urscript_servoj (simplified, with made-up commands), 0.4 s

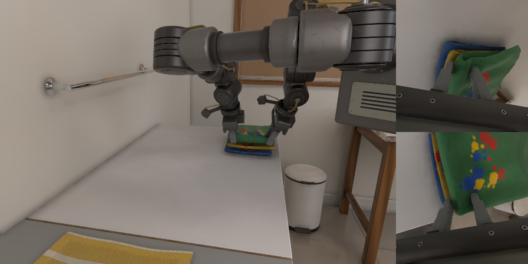R joints 106 -21 -125 116 -72 -19 3, 432 -8 66, 48 -11 -87, 57 -71 41, 34. L joints 87 30 -103 109 -46 -15 19, 533 74 67, 25 -45 -86, 54 -67 51, 34. Torso joints 652. Camera -158 840 384, 73 -62 -29, -65 -76 1
right: servoj([1.8553, -0.3600, -2.1780, 2.0242, -1.2553, -0.3255, 0.0508])
right: rq_move(176)
left: servoj([1.5122, 0.5238, -1.8052, 1.8955, -0.8027, -0.2633, 0.3327])
left: rq_move(177)
set_torso([0.652])

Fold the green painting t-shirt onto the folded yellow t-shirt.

right: servoj([1.8863, -0.3269, -2.1210, 2.0514, -1.2359, -0.2952, 0.0409])
right: rq_move(151)
left: servoj([1.5613, 0.5237, -1.8024, 1.9291, -0.8755, -0.2306, 0.3976])
left: rq_move(152)
